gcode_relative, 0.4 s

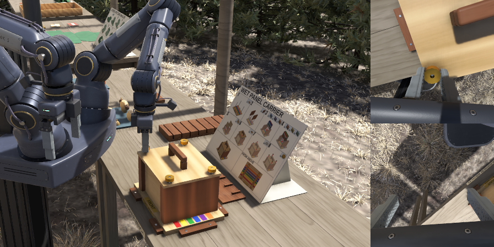R 269 -372 1141, 0 0 -100, 0 100 0, 110. L 334 8 958, 0 -1 -100, 33 -94 1, 24. Base. Camera 800 -1221 1629, -24 88 -41, 96 27 2

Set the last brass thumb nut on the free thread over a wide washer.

T2 G91 G1 X-0.1 Y0.0 Z-0.2 A0.0 B0.0 C-30.7 S0.1
